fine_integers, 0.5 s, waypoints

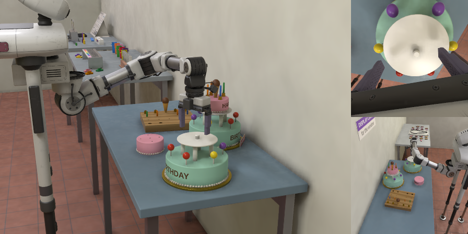R 654 -333 186, 0 0 -100, 48 -88 0, 110. Base. Camera 148 -1759 709, 28 91 -30, 96 -29 0
65356,-33335,18609,30383,7829,41,11000,0,0,0

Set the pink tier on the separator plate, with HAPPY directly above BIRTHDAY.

59944,-19476,17112,31342,-1553,-153,11000,-15,2,0
